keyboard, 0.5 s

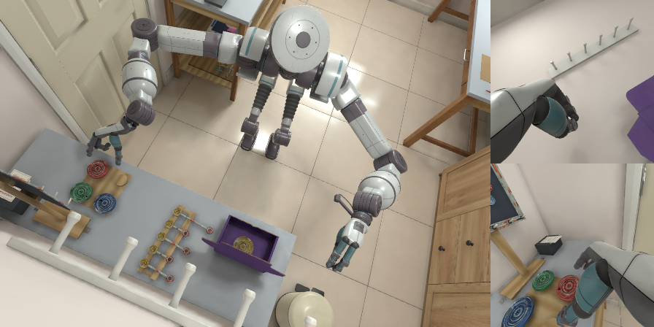R -444 1204 523, -19 70 -69, -96 0 27, 71, tips 21 -4 153, 22 120 155, 9 55 93. L 407 994 95, -46 49 -74, 26 87 42, 0, tips 20 -50 153, 30 -65 154, 6 -64 154. Base. Camera 1285, 11 91 40, 99 -12 0

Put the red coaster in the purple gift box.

R> a20 f8 w12 k1 x1
